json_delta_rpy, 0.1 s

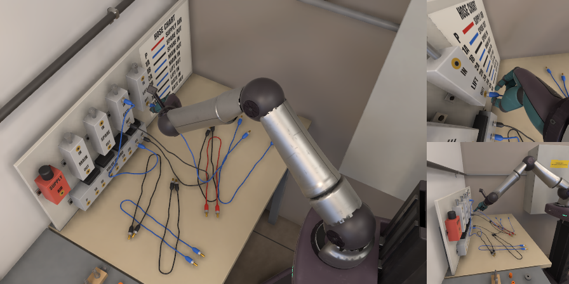R 686 -361 191, 73 -22 -65, -37 -92 -10, 8, tips 13 31 124, 16 64 126, 6 44 64, -10 43 58, -22 41 51. Base. Camera 245 507 1280, 16 -57 -80, -96 -27 0

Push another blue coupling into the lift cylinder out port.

{"arm": {"position": {"x": -1.2, "y": 0.5, "z": -0.6}, "rotation": {"roll": -0.1, "pitch": -4.3, "yaw": -0.3}, "thumb": {"thumb_x": 1.1, "thumb_y": -0.5, "thumb_z": 0.0}, "middle": {"middle_x": 0.0, "middle_y": -0.3, "middle_z": 1.3}, "ring": {"ring_x": 0.1, "ring_y": -1.0, "ring_z": 1.2}, "little": {"little_x": 0.0, "little_y": -0.1, "little_z": 1.4}}}
